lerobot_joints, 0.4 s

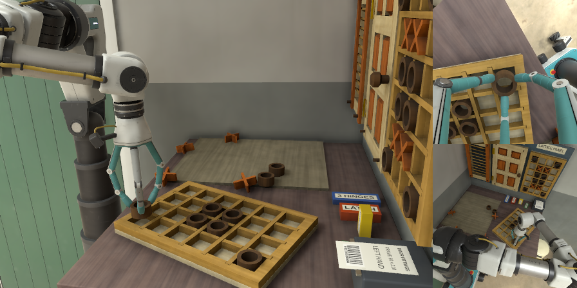R joints 66 95 -81 123 -97 76 97, 306 -395 68, 0 1 -100, -38 93 1, 40, tips 0 -27 199, 22 13 199, -23 13 199. Torso joints 441. Base. Camera 600 -1120 458, -15 93 -32, 99 14 -4
{"j1.pos": 65.6, "j2.pos": 94.7, "j3.pos": -81.4, "j4.pos": 122.9, "j5.pos": -97.0, "j6.pos": 75.5, "j7.pos": 97.1, "grip.pos": 23, "thumb_x.pos": 0.0, "thumb_y.pos": -26.9, "thumb_z.pos": 198.6, "index_x.pos": 22.4, "index_y.pos": 12.7, "index_z.pos": 199.2, "middle_x.pos": -22.5, "middle_y.pos": 12.8, "middle_z.pos": 199.2, "t1.pos": 440.6, "forward.pos": 0.0, "left.pos": 0.0, "turn_left.pos": 0.0}

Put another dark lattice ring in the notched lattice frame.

{"j1.pos": 64.6, "j2.pos": 94.3, "j3.pos": -82.3, "j4.pos": 122.6, "j5.pos": -98.1, "j6.pos": 74.1, "j7.pos": 97.6, "grip.pos": 14, "thumb_x.pos": 0.0, "thumb_y.pos": -17.8, "thumb_z.pos": 196.6, "index_x.pos": 9.4, "index_y.pos": 5.4, "index_z.pos": 195.1, "middle_x.pos": -9.6, "middle_y.pos": 5.4, "middle_z.pos": 195.1, "t1.pos": 440.6, "forward.pos": 0.1, "left.pos": -0.2, "turn_left.pos": 0.0}
